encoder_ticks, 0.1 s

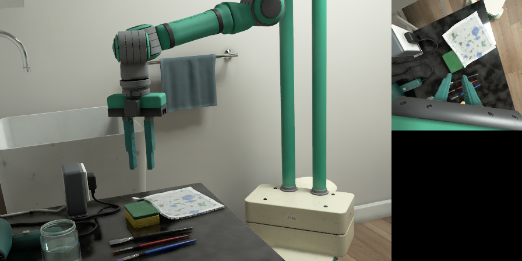R joints 44 78 -84 80 77 -94 22, 734 -73 898, 1 0 -100, -24 97 0, 32. Camera 1694 575 1247, -86 -45 -23, -45 89 -6
2544,2937,1092,2962,2924,983,2293,32

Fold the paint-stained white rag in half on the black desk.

2593,2931,1069,3009,2929,993,2187,32
